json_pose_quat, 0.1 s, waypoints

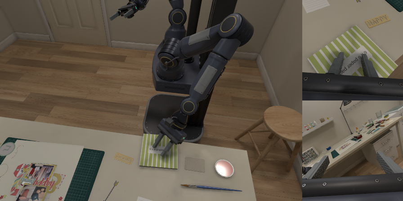R 395 -57 256, 39 92 -7, 85 -38 -36, 110. L 59 626 22, 43 51 -74, 76 -65 0, 40. Camera 31 1046 761, 10 -68 -73, -99 -16 0
{"right": {"position": [0.395, -0.057, 0.256], "rotation": [0.477, -0.674, -0.285, -0.487], "gripper": 0.110}, "left": {"position": [0.059, 0.626, 0.022], "rotation": [0.151, -0.849, -0.388, -0.325], "gripper": 0.040}}

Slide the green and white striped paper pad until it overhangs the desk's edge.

{"left": {"position": [0.060, 0.611, 0.019], "rotation": [0.146, -0.851, -0.387, -0.324]}}
